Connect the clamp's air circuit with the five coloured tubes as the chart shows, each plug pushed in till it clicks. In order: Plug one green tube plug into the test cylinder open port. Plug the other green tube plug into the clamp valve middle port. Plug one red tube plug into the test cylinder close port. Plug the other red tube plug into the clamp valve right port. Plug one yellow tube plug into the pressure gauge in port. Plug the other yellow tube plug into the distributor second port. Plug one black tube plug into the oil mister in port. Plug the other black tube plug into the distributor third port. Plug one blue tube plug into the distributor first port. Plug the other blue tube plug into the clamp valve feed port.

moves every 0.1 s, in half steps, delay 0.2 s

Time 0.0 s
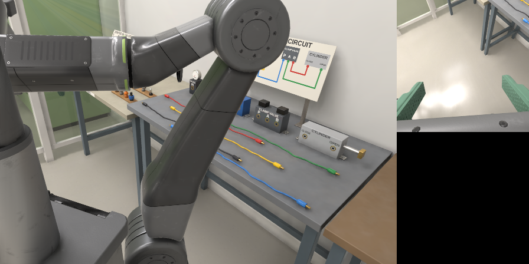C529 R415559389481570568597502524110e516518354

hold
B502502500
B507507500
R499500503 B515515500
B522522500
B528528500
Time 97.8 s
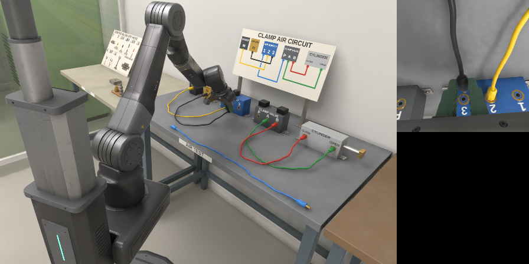C529 R546643563541583537433500574015e476534490

R518498517
R514498514
R512498511
R512496511
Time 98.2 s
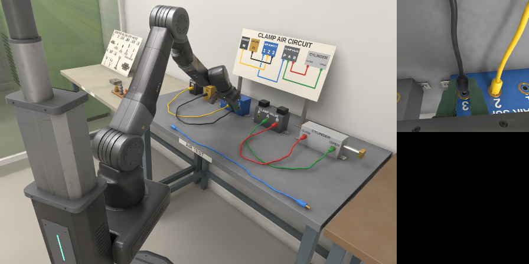C529 R551643567542583538433500574015e479537493

R513496513
R513496513
R518496517
R518498517
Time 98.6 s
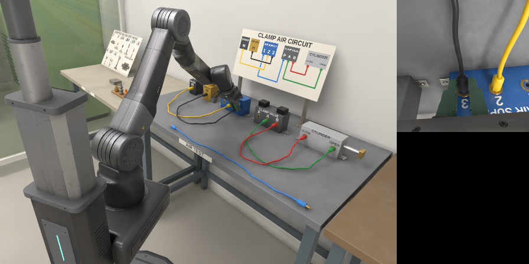C529 R553643568541584536433500574014e479538494

R517498515
hold
R505500504
R499500498
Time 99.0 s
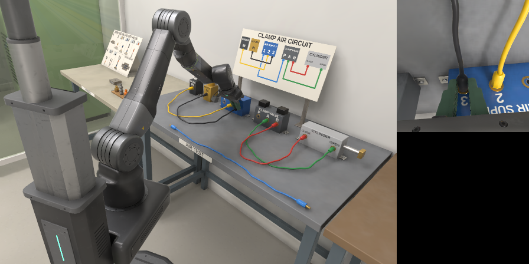C529 R554642569540584537433500574014e480539494

hold
R499500498
hold
hold
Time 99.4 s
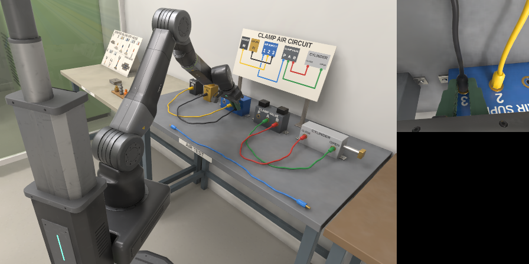C529 R554642569542583538433500574014e480538494

R499498498502500499514
hold
hold
hold
hold
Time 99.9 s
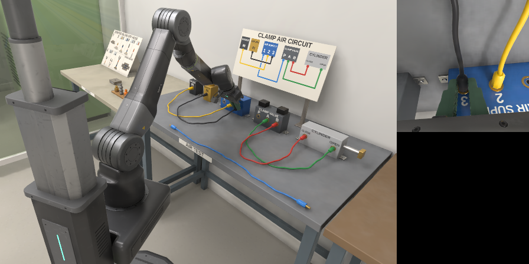C529 R554642569542582538433500574023e480538494

hold
R493488493
R483472485
R466456474500494500500
R450448464500484500500
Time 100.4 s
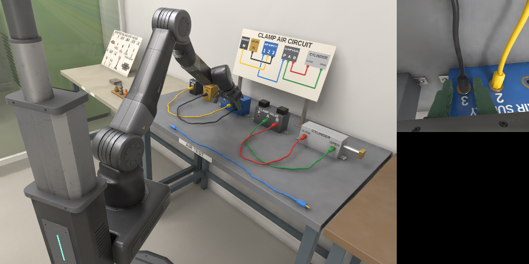C529 R553641568542582538433500574028e478536491

R440456460497474499500
R440476463497466499500
R441494469498462501500
R444498470498462501500
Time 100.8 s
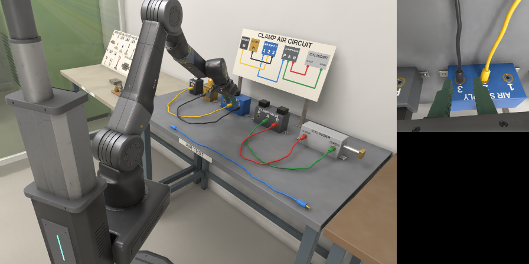C529 R542632561536582543423501564028e470527480

R444500470498462501500
R444498470500462500500
R444500470500462500500
R442498471498462501500
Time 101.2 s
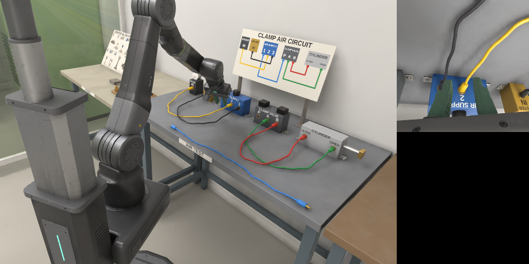C529 R530632555522583551408501539028e467522473

R442500471498460501500
R443500468498460501500
R445500467498462501500
R445500467498462501500
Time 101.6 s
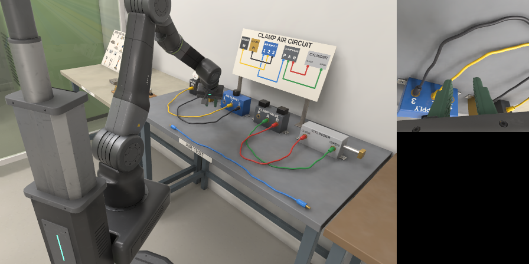C529 R517632549507583555401501511028e465520466

R445500467497460499500
R445500467497460499500
R445498467500462500500
R443500465500462500500
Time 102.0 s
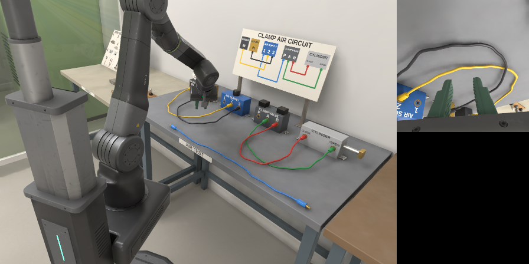C529 R505632542491584554402501482028e462518462

R443500465498462501500
R445500467498462501500
R445502467498462501500
R443504465498462501500
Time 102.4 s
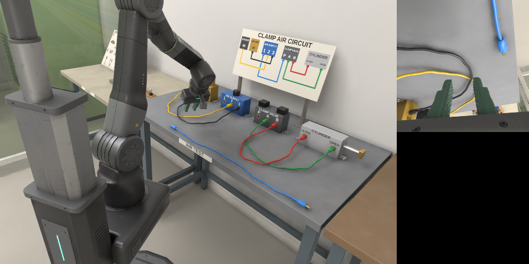C529 R493632535476584549411501454028e460517458

R453516469498466501500
R467534479500476500500
R481534489500486500500
R491518494
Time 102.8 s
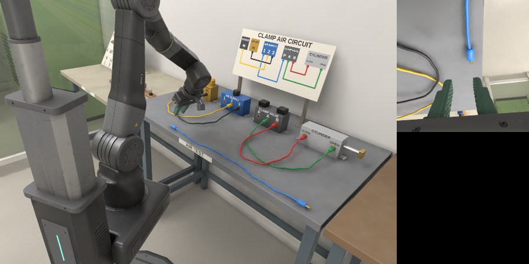C529 R482635528464584540426500433028e460517459

hold
hold
hold
R496516505
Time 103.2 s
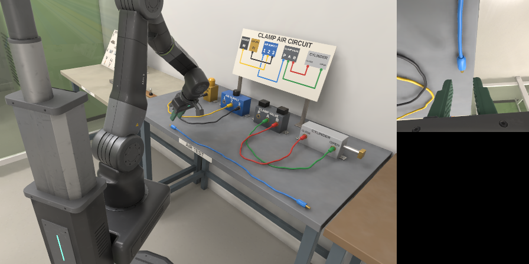C529 R481638527463584539429500430028e461517461

R492536510500502500500
R492546510
R493546507500502500500
R495536503
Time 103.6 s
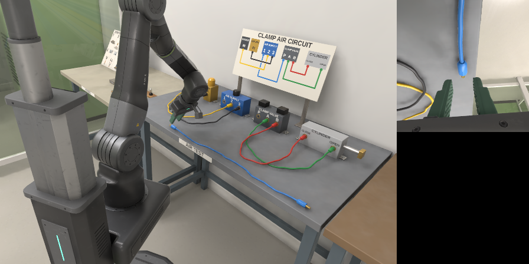C529 R480645529463584539428500430028e463519466

R497524499
hold
R499502498
hold
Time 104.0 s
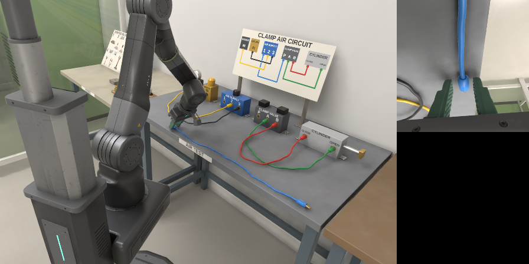C529 R479651529463584539428500431028e466522471

R499498498500500500471
hold
hold
hold
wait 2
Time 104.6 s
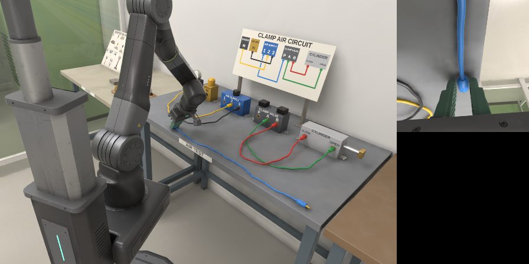C529 R479651529463584539428500431014e466521471

R499488498
R499466498
R506444506500506500500
R514430517500516500500
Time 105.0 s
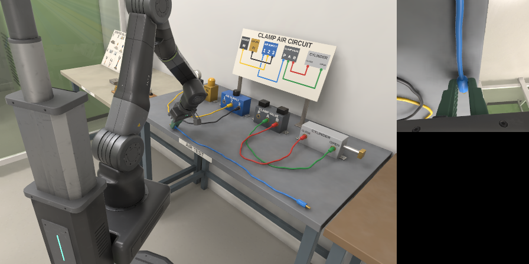C529 R479648529463584539428500431014e464520468

R523440528500526500500
R529462536500534500500
R534482540500538500500
R534492540502538499500
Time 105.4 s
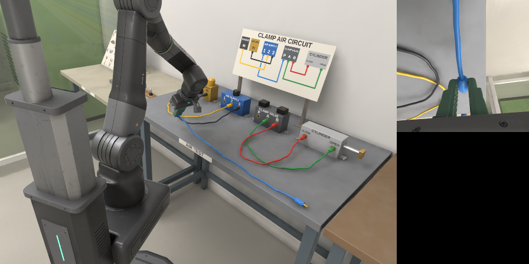C529 R484636535471584545416500445014e459517461

R534498540502538499500
R534500537502538499500
R534502537502538499500
R534500537502538499500
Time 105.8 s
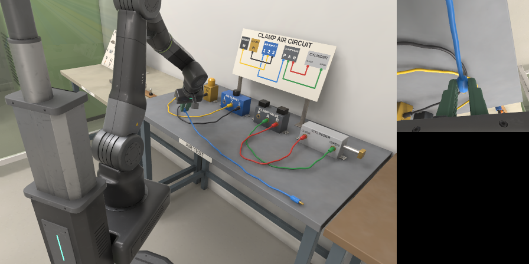C529 R492635544485584552404500472014e459518463

R534500537502538499500
R533500536500538500500
R533500536500538500500
R536498536502538499500
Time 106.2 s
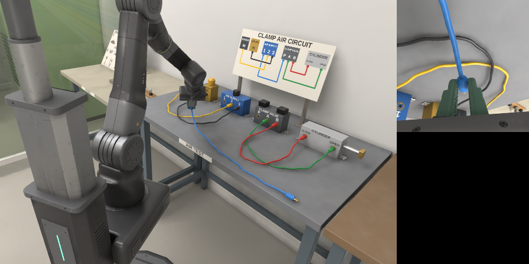C529 R499635552500584554400500500014e459519468

R535500534502538499500
R535500534502538499500
R535500534502538499500
R535498534502538499500
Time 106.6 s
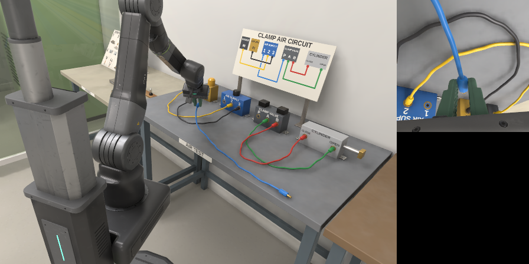C529 R507635560516584552404500528014e460522475

R532498534502538499500
R532500534502538499500
R537502533503538501500
R542506537503540501500
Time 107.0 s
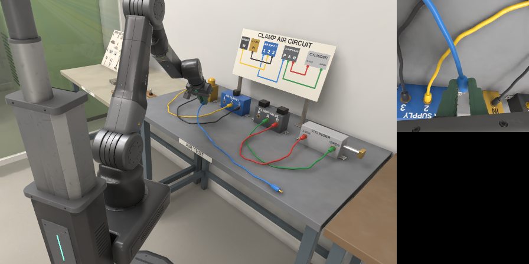C529 R515636568530584546416501554014e461526483

R543514539500534500500
R543524539500524500500
R537528531502514499500
R527524523
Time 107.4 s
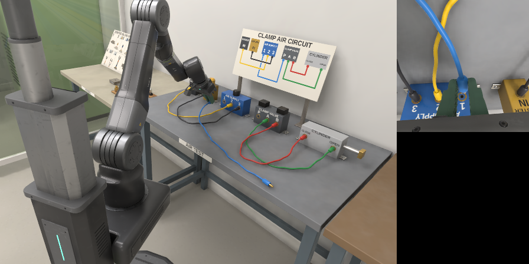C529 R524639577540584538431500573014e465533493

R516516513
hold
hold
hold
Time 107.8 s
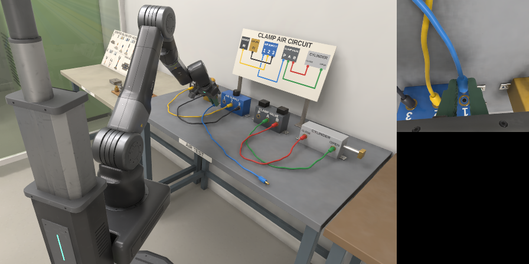C529 R528643581541583537433500574014e467537498

hold
R510498508
R520498516
R525498519
R524496518
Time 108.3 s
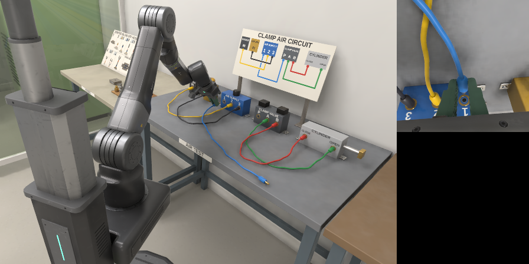C529 R530643582541583537433500574014e468538499

R520498516
R516498513
R513498513
R514498514
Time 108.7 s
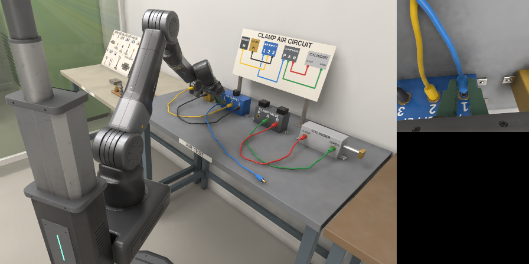C529 R535643586541583537433500574014e471541502

R514498514
R516498516
R519498518
R519498518
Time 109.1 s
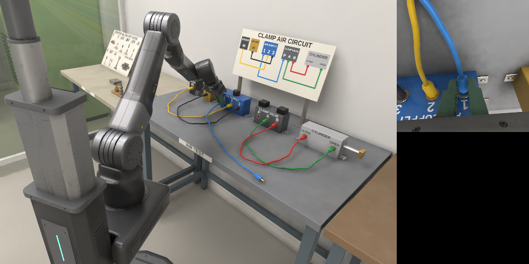C529 R536643587540584536433500574014e471542503

hold
R509500511
R504500507
R500500500
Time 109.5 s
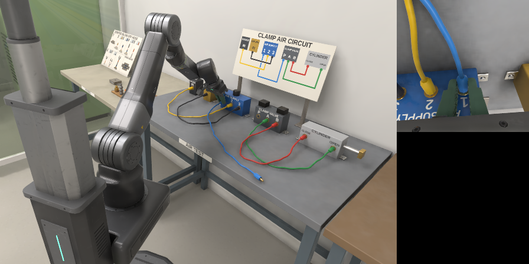C529 R537643588540584536433500574014e472543504

R499500498
R499500498
hold
hold
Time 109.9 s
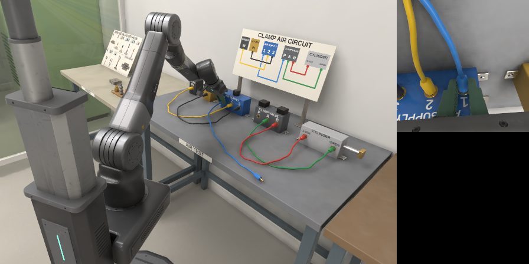C529 R537643588541583537433500574014e472542503

R499500498502500499514
hold
R499500498500500500500
hold
hold
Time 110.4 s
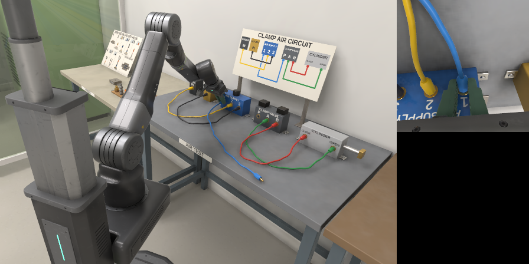C529 R537643588541583538433500574018e472542503

hold
R493486493
R483470485
R476454468500504500500
R477446443500512500500
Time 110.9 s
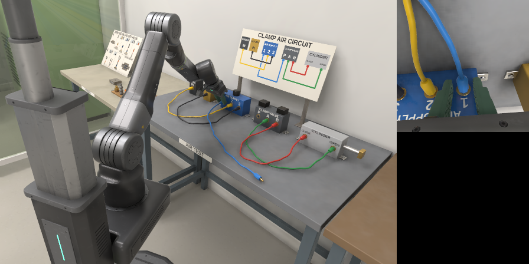C529 R536641587541583538433500574028e470540501

R486452421500520500500
R499470405500530500500
R509486398498536501500
R512490396498538501500
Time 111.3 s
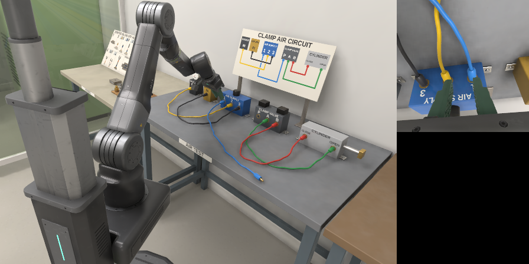C529 R532631574545583533442500581028e466530489

R512490396500538500500
R511490394501540502500
R511492394499540503500
R512492396498538501500
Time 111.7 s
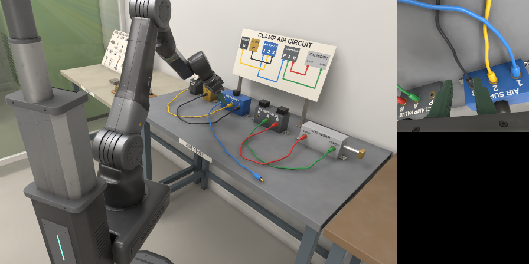C529 R535629551552583519467499594028e464524479

R511492394500538500500
R510490395500538500500
R510490395498538501500
R510492395498538501500
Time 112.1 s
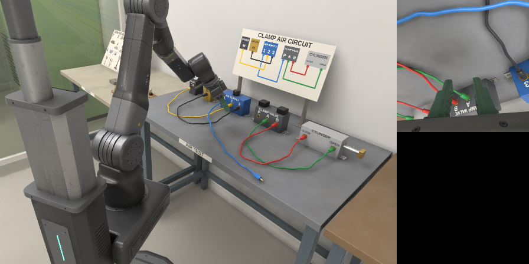C529 R538628528555584503496498600028e463520469

R508492396498538501500
R508490396498540501500
R508490396500540500500
R508492396500538500500
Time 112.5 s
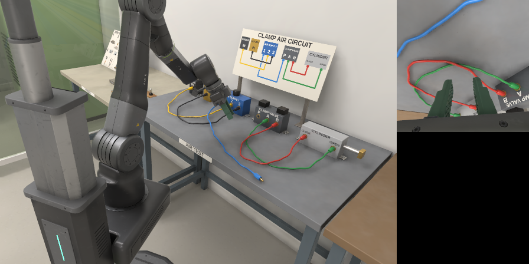C529 R540626505552584487525499597028e462517461

R507492395498538501500
R508490396498538501500
R506490397498538501500
R506494397498538501500
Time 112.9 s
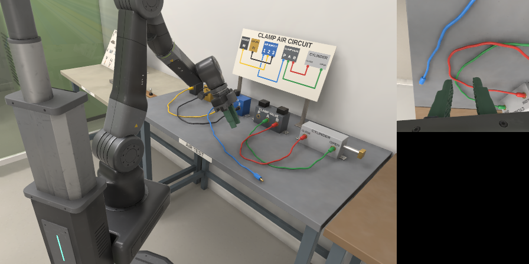C529 R542624482546585473552499586028e461516453

R506508415500532500500
R503530443500522500500
R500534471497512499500
hold
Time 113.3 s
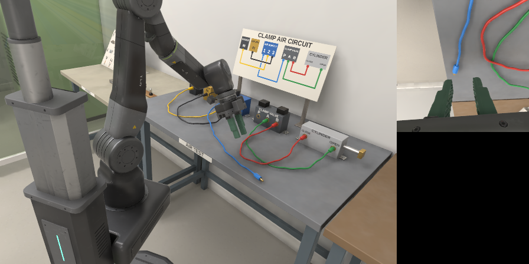C529 R543625462537585463572499570028e463515450

R499502498
hold
hold
R512512485500506500500
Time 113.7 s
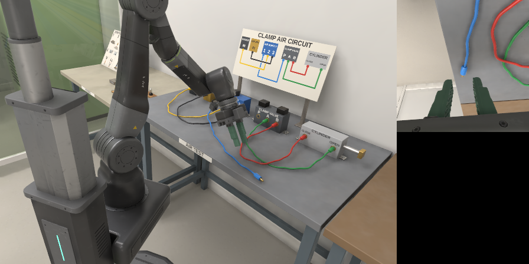C529 R543629460536585460574500567028e465516451

R526528471500512500500
R539540457500516500500
R546546450500518500500
R547550447500520500500
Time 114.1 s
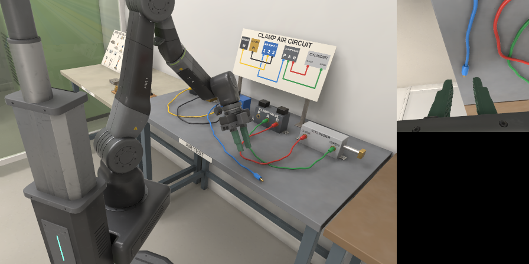C529 R548634454532585458579500561028e472518454

R543550452500518500500
R528546470502512499500
R508544487
R499534498
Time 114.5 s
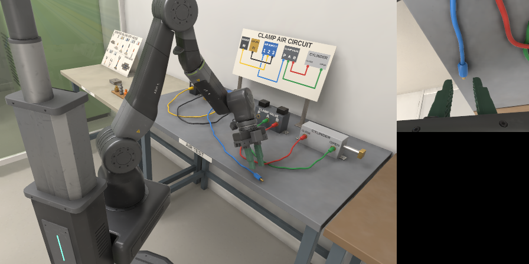C529 R558645445526585454586500550028e487524456

R497524499
R497512499
hold
R498500501
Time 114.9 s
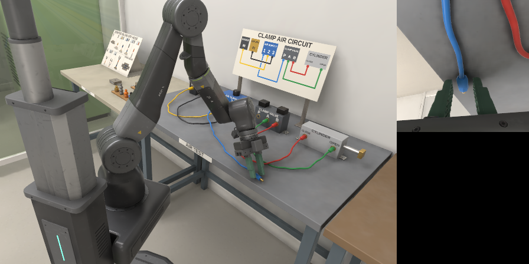C529 R558651444526585454586500550028e492527458

R498500501500500500472
hold
hold
hold
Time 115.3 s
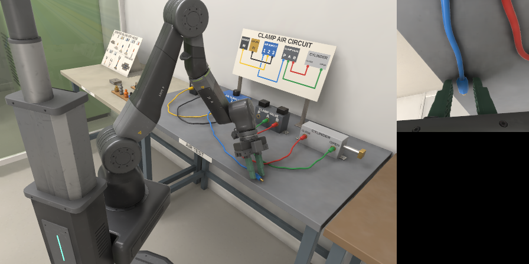C529 R558651444526585454586500550028e492527458

hold
hold
R499494498
R499476498
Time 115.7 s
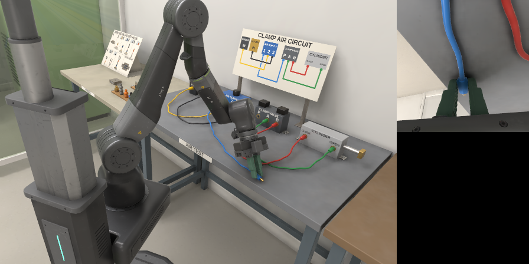C529 R558651444526585454586500550014e492527458

R498454501
R498436516499492498500
R499430532499482498500
R499448546500472500500
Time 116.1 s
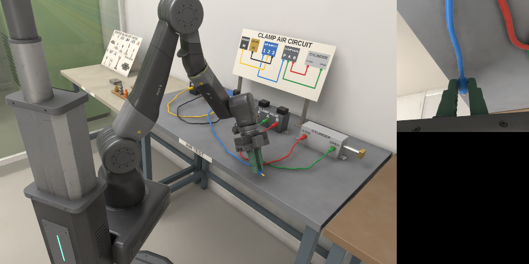C529 R558643446528585455585500552014e485523456

R502472557500466500500
R502488561500464500500
R502496561500464500500
R502500561500464500500
